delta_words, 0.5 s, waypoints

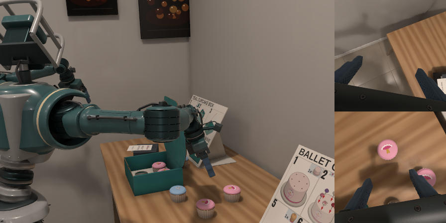R 125 434 1014, 35 94 0, 2 -1 -100, 76. L -468 260 1551, 16 88 45, 95 -1 -33, 110. Base. Camera 557, -1 21 98, 100 5 0

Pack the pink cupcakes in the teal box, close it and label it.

R right 72 down 75 away 1 tipaway 0 B500500500
